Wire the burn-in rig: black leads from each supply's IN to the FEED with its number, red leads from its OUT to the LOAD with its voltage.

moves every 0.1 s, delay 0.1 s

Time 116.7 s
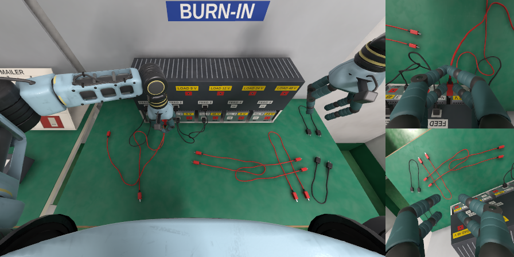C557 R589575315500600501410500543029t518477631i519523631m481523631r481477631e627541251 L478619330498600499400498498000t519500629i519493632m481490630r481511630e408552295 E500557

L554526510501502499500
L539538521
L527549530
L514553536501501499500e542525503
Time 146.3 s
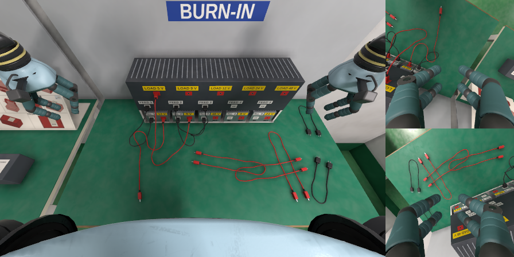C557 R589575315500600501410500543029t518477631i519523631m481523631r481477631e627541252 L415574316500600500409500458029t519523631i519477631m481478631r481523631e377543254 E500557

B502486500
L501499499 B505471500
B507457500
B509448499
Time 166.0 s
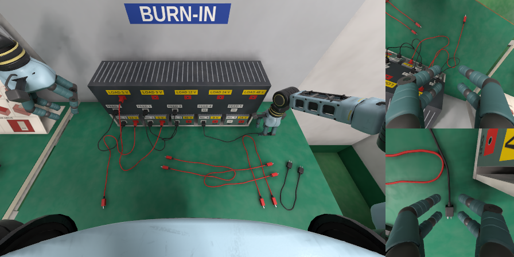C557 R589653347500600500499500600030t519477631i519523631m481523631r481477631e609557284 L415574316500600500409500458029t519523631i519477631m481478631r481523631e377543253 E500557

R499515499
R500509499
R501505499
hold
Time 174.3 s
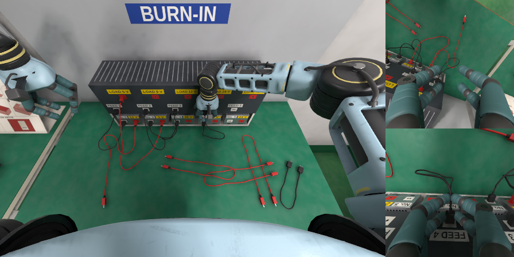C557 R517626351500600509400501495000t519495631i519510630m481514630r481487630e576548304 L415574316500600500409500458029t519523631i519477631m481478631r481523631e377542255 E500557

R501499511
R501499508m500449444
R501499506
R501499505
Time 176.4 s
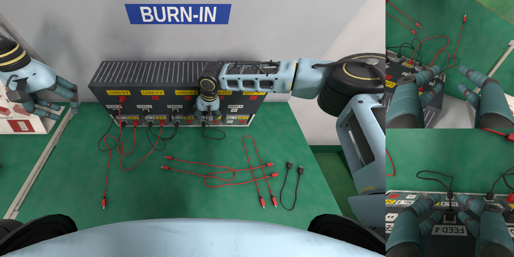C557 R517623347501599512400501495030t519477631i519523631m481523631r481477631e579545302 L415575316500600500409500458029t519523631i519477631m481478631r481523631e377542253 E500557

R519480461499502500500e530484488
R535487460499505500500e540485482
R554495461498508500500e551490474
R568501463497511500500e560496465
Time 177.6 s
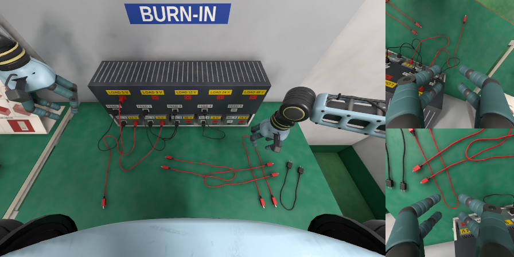C557 R572624314501600505405499530030t519477631i519523631m481523631r481477631e623544264 L415574316500600500409500458029t519523631i519477631m481478631r481523631e377542253 E500557

R573537469497515500500
R571538470497514500500
R564539473498512500500
R555538477498510500500
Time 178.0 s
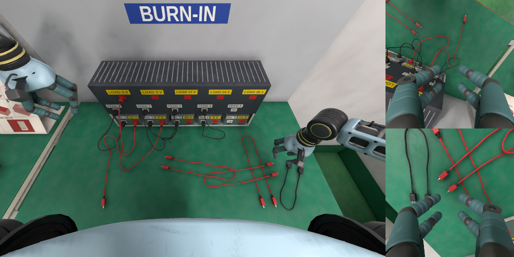C557 R594636305500600502411499545030t519477631i519523631m481523631r481477631e629551244 L415574316500600500409500458029t519523631i519477631m481478631r481523631e377542254 E500557

R540535483499508500500
R526530488
R513520494500503499500
hold
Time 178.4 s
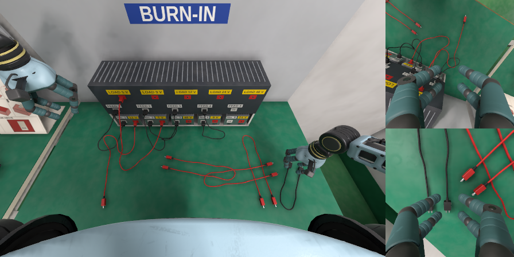C557 R607647300499600501415499553030t519477631i519523631m481523631r481477631e629553237 L414574316500600500409500458029t519523631i519477631m481478631r481523631e376542254 E500557

hold
hold
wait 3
R498500499
hold
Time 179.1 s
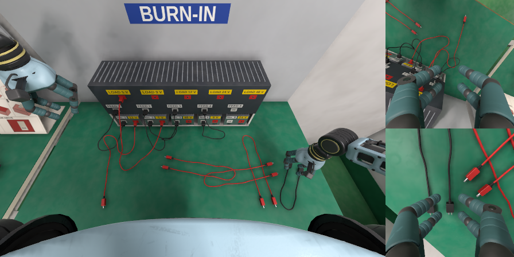C557 R608649299500600501415500553030t519477631i519523631m481523631r481477631e629553238 L415574316500600500409500458029t519523631i519477631m481478631r481523631e377542254 E500557

hold
hold
R500499499
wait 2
R500505499
R501511499
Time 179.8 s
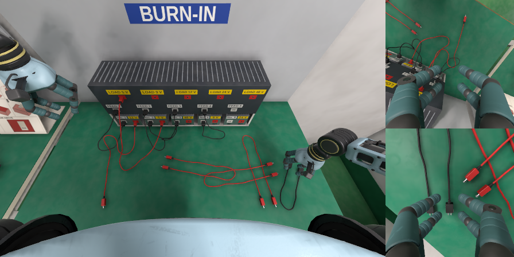C557 R607649299500600501415500553030t519477631i519523631m481523631r481477631e629553238 L415574316500600500409500458029t519523631i519477631m481478631r481523631e377542254 E500557

R501517499499500500500
R501520500
R500518499
R500515499
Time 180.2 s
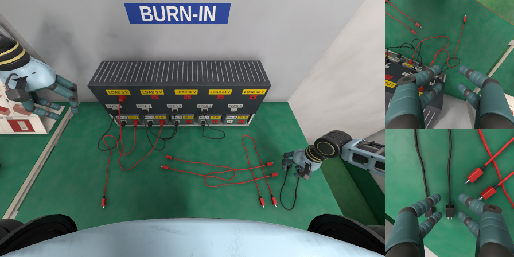C557 R608653299500600500415500553030t519477631i519523631m481523631r481477631e629553242 L415574316500600500409500458029t519523631i519477631m481478631r481523631e377542254 E500557

R500509499
R499505499
hold
hold
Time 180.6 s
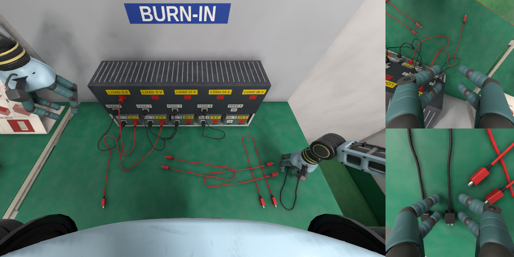C557 R608657299500600500415500553030t519477631i519523631m481523631r481477631e629553245 L415574316500600500409500458029t519523631i519477631m481478631r481523631e377542254 E500557

R500500499
Rt500505500i500495500m500495500r500505500
hold
Rt500505500i500495500m500495500
Rt500505500i500494500m500495500r500505500
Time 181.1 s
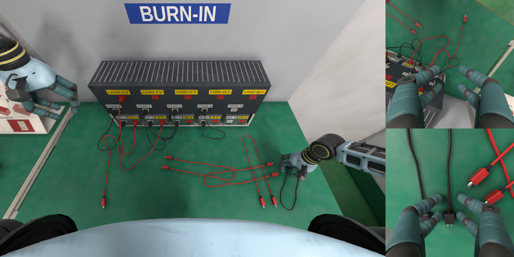C557 R608657299500600500415500553023t519481631i519520631m481519631r481481631e629553245 L415574316500600500409500458029t519523631i519477631m481478631r481523631e377542254 E500557

Rt500505500i500494500m500495500r500505500
Rt500505500i500494499m500495500
R501501499500499500500t500505500i500493499m500500499r500499500
Rt500505500i500494500m500500499r500499500
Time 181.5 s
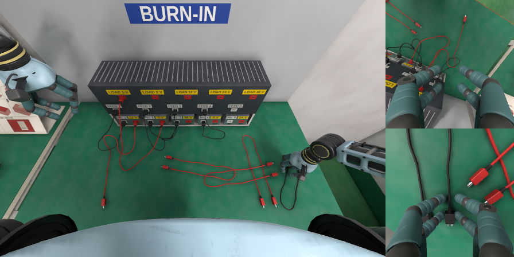C557 R608657299500600500415500553012t519487631i519516631m481516632r481484631e629553245 L415574316500600500409500458029t519523631i519477631m481478631r481523631e377542254 E500557

Rt500505500i500495500
R500500499t500505500i500495500
Rt500505500i500494500m500501500
Rt500505500
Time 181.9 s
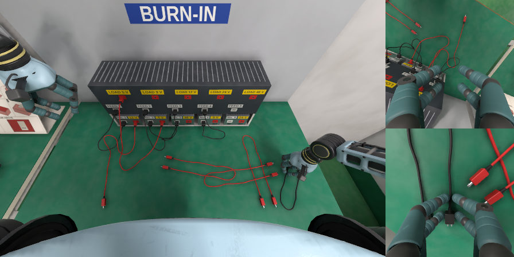C557 R608657299500600500415500553002t519493631i519511632m481517631r481483631e629553245 L415574316500600500409500458029t519523631i519477631m481478631r481523631e377542254 E500557

Rt500505500i500494500
Rt500506500i500493499
Ri500492499
Rt500511494i500483492m500487496r500514495
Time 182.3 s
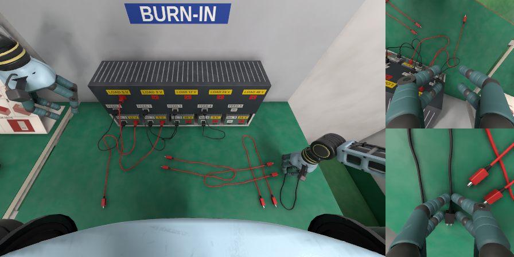C557 R608657300500600500415500553000t519495633i519510633m481518631r481483631e629553245 L415574316500600500409500458029t519523631i519477631m481478631r481523631e377542254 E500557

Rt500528480i500459469m500462477r500539476
Rt500540464i500448442m500449453r500551452
R501500499t500542458i500448432m500448443r500551443
R501496499t499540460i500449434m500449444
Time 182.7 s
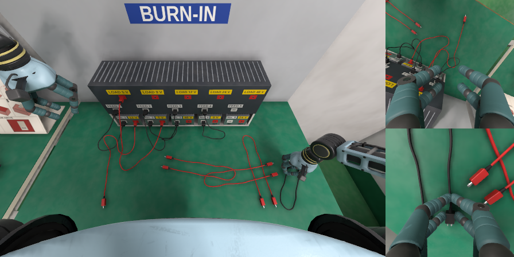C557 R608657299500600500415500553000t519499630i519508632m481515630r481487630e629553245 L415574316500600500409500458029t519523631i519477631m481478631r481523631e377542254 E500557

R501491499t499538463
R500484499
R499478499m500449444
R499475499
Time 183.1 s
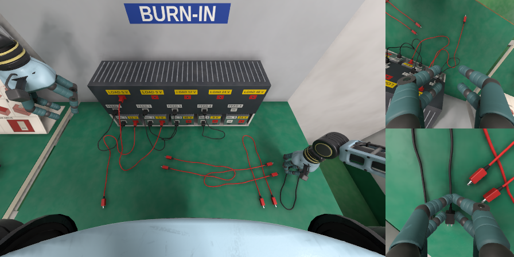C557 R608654299500600500415500553000t519500629i519508632m481515630r481487630e629553243 L414574316500600500409500458029t519523631i519477631m481478631r481523631e376542254 E500557

R500478499
R500486499
hold
hold
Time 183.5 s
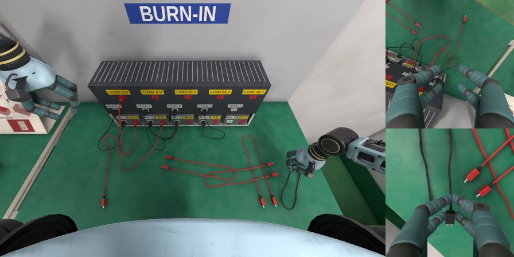C557 R608648299500600500415500553000t519500629i519508632m481515630r481487630e629553238 L415574316500600500409500458029t519523631i519477631m481478631r481523631e377542254 E500557

hold
hold
R499491509501499500500
R497481519501497500500
R496469533501493500500
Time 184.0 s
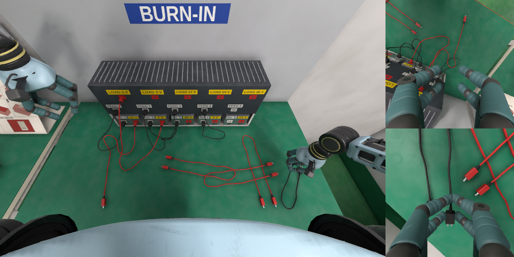C557 R608646301500600500415500552000t519500629i519508632m481515630r481487630e629553238 L415574316500600500409500458029t519523631i519477631m481478631r481523631e377542254 E500557

R494462541501491500500
R491460544501489499500
R489463541501489499500
R483470536501489499500
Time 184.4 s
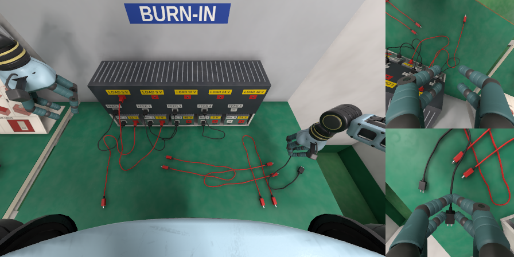C557 R606635314500600501410500543000t519500629i519508632m481515630r481487630e629551245 L415574316500600500409500458029t519523631i519477631m481478631r481523631e377542254 E500557

R477478531501490499500
R469488525501490500500
R461497520502489500500
R453507513502488500500
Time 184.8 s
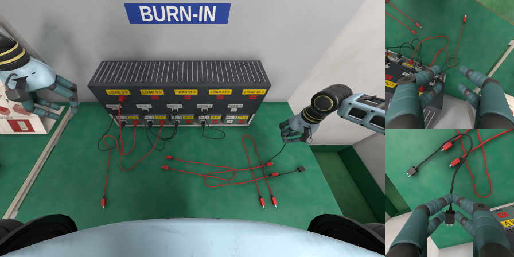C557 R598628324501600502405500532000t519500629i519508632m481515630r481487630e627549255 L415574316500600500409500458029t519523631i519477631m481478631r481523631e377542254 E500557

R445515508502486499500
R439521505502485500500
R434525503502484500500
R433526503502484500500
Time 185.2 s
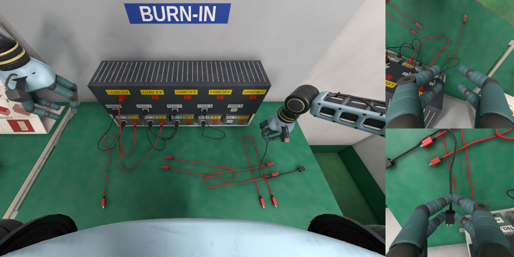C557 R580633328502600504401501517000t519500629i519508632m481515630r481487630e622549266 L415574316500600500409500458029t519523631i519477631m481478631r481523631e377542253 E500557

R434526503502485500500
R441524507502488501500
R450522512502490501500
R462519519501493501500
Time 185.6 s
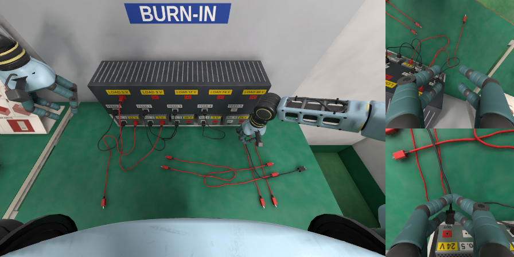C557 R560642330501600505400501501000t519500629i519508632m481515630r481487630e613553280 L415574316500600500409500458029t519523631i519477631m481478631r481523631e377542253 E500557

R472517525501495501500
R482513528
R490510526
R497505518
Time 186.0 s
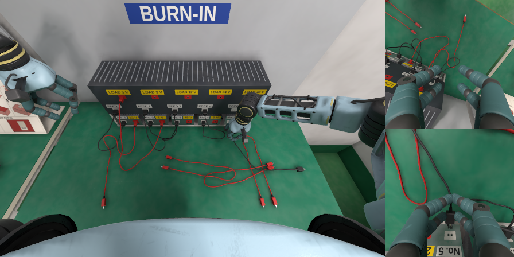C557 R550647338500600506400500496000t519500629i519508632m481515630r481487630e603557289 L415574316500600500409500458029t519523631i519477631m481478631r481523631e377542253 E500557

hold
R501500502501500500500
hold
hold
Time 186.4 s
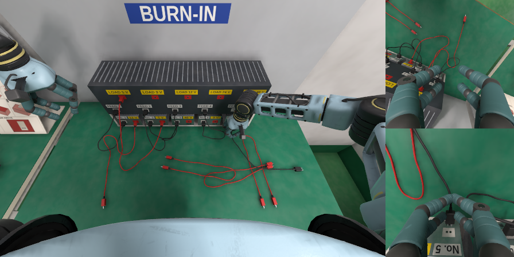C557 R550648341500600506400500496000t519500629i519508632m481515630r481487630e600559291 L415574316500600500409500458029t519523631i519477631m481478631r481523631e377542253 E500557

hold
hold
hold
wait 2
R502499503
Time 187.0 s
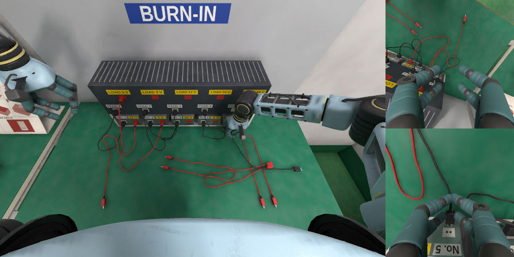C557 R550648341500600507400501496000t519500629i519508632m481515630r481487630e600559291 L415574316500600500409500458029t519523631i519477631m481478631r481523631e377542253 E500557

R502499507499499501500
R502499509
R501500509
R501500508
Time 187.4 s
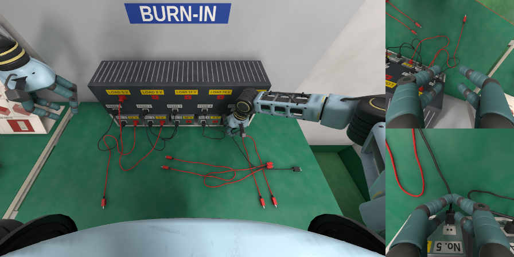C557 R550648344499600506400500495000t519500629i519508632m481515630r481487630e600559292 L415574316500600500409500458029t519523631i519477631m481478631r481523631e377542253 E500557

R501500507
R501499507
R501499507
R500499507501500500500
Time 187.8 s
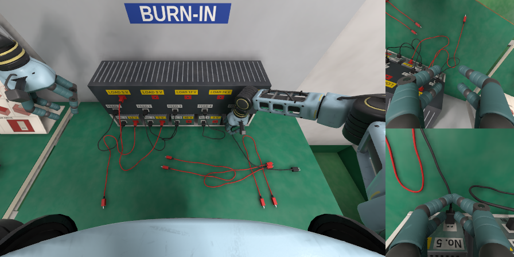C557 R551648346499600505400500495000t519500629i519508632m481515630r481487630e598560292 L415574316500600500409500458029t519523631i519477631m481478631r481523631e377542253 E500557

R500499508502500500500
R500498510504500500500
R501498512505500500500e496497503
R501499514505500500500
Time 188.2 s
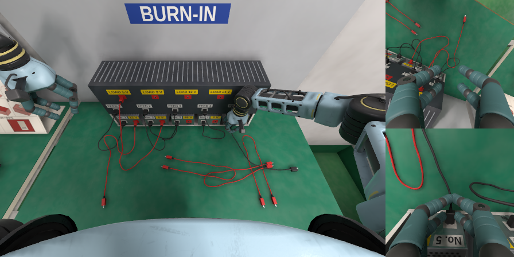C557 R550648349500600507400500494000t519500629i519508632m481515630r481487630e597560294 L415574316500600500409500458029t519523631i519477631m481478631r481523631e377542254 E500557

R501499516505501501500
R501500514504501500500
R501499511
R501499508
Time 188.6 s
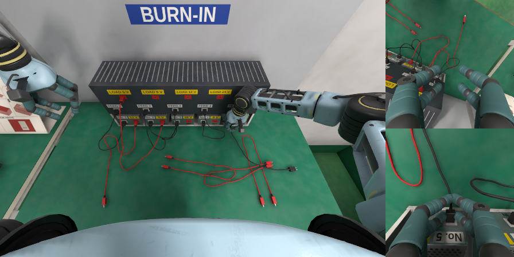C557 R551649351500599511400500495000t519500629i519508632m481515630r481487630e596560295 L415574317500600500409500458029t519523631i519477631m481478631r481523631e377542255 E500557

R501499505502500501500
hold
hold
hold
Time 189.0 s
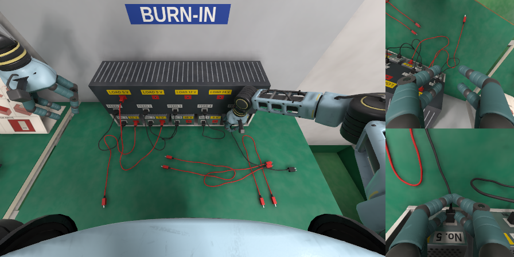C557 R550649350499599511400500495000t519500629i519508632m481515630r481487630e597560294 L415574316500600500409500458029t519523631i519477631m481478631r481523631e377542255 E500557

hold
R500499502
R500499499t500536465i500449435m500449445r500550445
Rt500526478i500455456m500455463r500543463
Rt500501496i500481486m500480490r500518490
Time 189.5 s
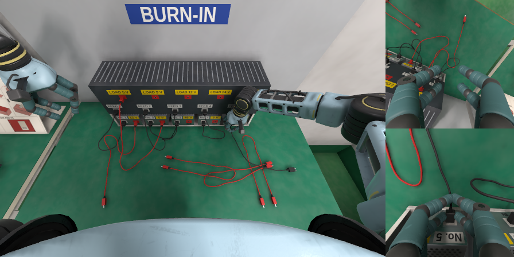C557 R550649350499599512400500495000t519500629i519508632m481515630r481487630e597560294 L415575316500600500409500458029t519523631i519477631m481478631r481523631e377542254 E500557

Rt499480501i500511498m500504500r500494500
Rt499478502i500516500m500508501r500490501
R501499499t499478502m500509501r500490501
Rt500491501
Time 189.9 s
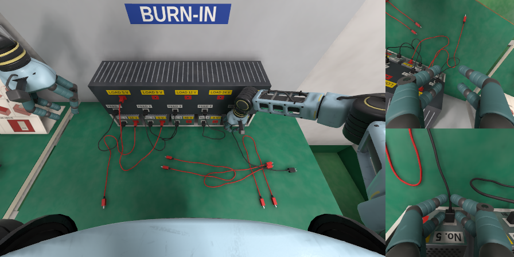C557 R550648349499599512400500495012t519485630i519513630m481518630r481483630e598559293 L415575316500600500409500458029t519523631i519477631m481478631r481523631e377542253 E500557

Rt500499500m500502500r500498500
R501497498t500503500
R501489493r500501500
R501478485
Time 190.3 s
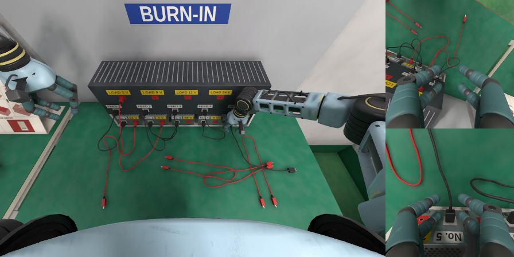C557 R550648349499599512400500495030t518476631i519522631m481523631r481477631e598559292 L415575316500600500409500458029t519523631i519477631m481478631r481523631e377542253 E500557

R500470467500504500500
R500467451499508500500
R502472444498514500500e526483480
R506479445498519500500
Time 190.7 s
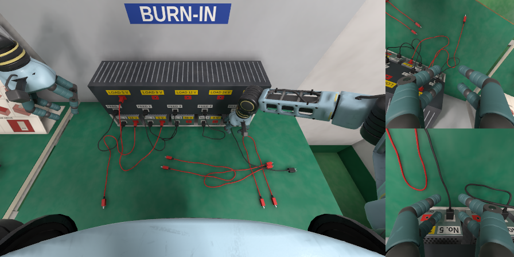C557 R550640341499599513400500498029t518477631i519523631m481523631r481477631e605555288 L415575316500600500409500458029t519523631i519477631m481478631r481523631e377542253 E500557

R516488451497525500500
R530496456497531501500
R548503460496539501500
R562507461496546502500
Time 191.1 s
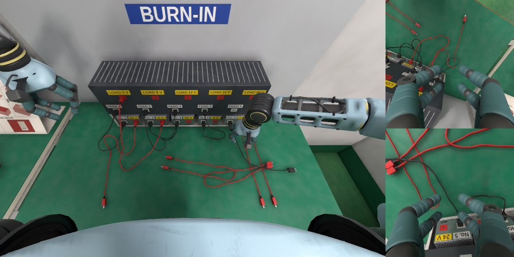C557 R555635325502599511403500523029t518477631i519523631m481523631r481477631e613552280 L415575316500600500409500458029t519523631i519477631m481478631r481523631e377542253 E500557

R571510463495552502500
R574511464496555503500
R576512465496555503500
R575514465497553503500
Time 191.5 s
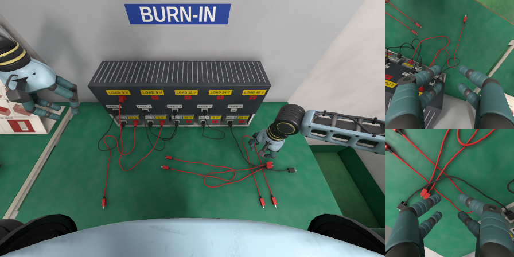C557 R575638313503600505429499571029t518477631i519523631m481523631r481477631e624553261 L414575316500600500409500458029t519523631i519477631m481478631r481523631e377542253 E500557

R570516467498546503500
R560519471499538502500
R544521479499528501500
R528522487499519500500
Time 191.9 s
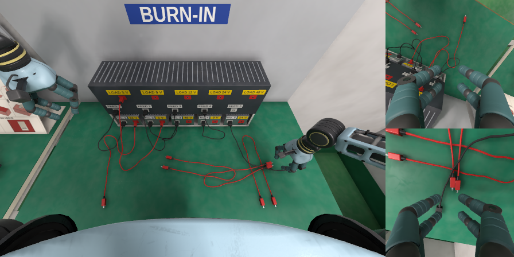C557 R598643302500600501477499597029t518477631i519523631m481523631r481477631e629552242 L414575316500600500409500458029t519523631i519477631m481478631r481523631e376542254 E500557

R514517493
R505509497500505500500
R501503498
hold
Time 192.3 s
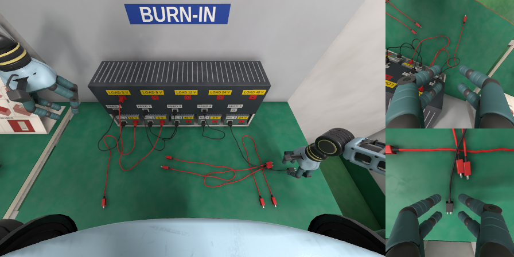C557 R606649299500600500493500600029t518477631i519523631m481523631r481477631e629552239 L415575316500600500409500458029t519523631i519477631m481478631r481523631e377542254 E500557

hold
hold
hold
hold
R499499500
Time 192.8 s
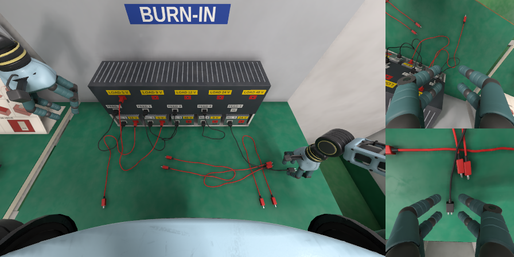C557 R606649299500600500494500600029t518477631i519523631m481523631r481477631e629552239 L415575316500600500409500458029t519523631i519477631m481478631r481523631e377542254 E500557

hold
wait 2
R499505500
R498511500
R498518500500501500500
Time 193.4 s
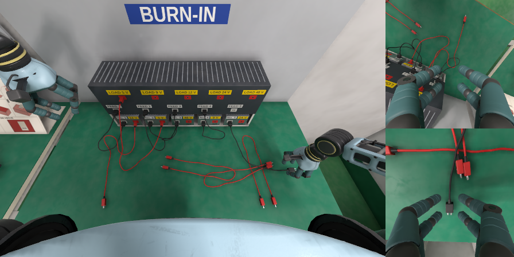C557 R605650299500600500494500600029t518477631i519523631m481523631r481477631e629552240 L415575316500600500409500458029t519523631i519477631m481478631r481523631e377542254 E500557

R499520499
R499519499
R500515498
R499510499
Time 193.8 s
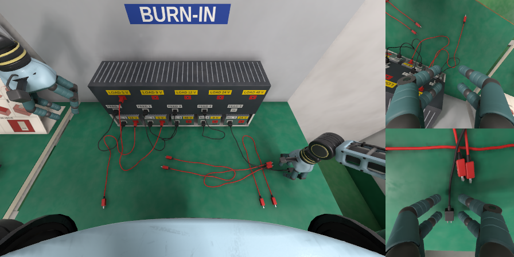C557 R605656299500600500495500600029t518477631i519523631m481523631r481477631e629554243 L415575316500600500409500458029t519523631i519477631m481478631r481523631e377542254 E500557

hold
hold
hold
Rt500504500i500495500m500495500r500505500
hold
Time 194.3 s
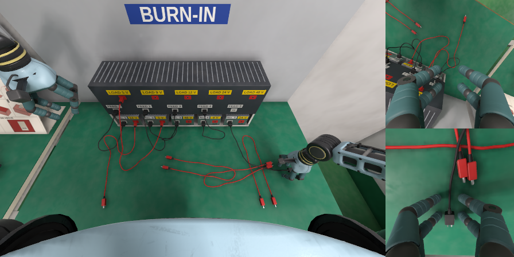C557 R605658299500600500495500600029t518477631i519523631m481523631r481477631e629554245 L415575316500600500409500458029t519523631i519477631m481478631r481523631e377542254 E500557

Rt500505500
Rt500504500i500495500m500495500r500505500
Rt500504500i500495500m500495500r500505500
Rt500504500i500495500r500505500
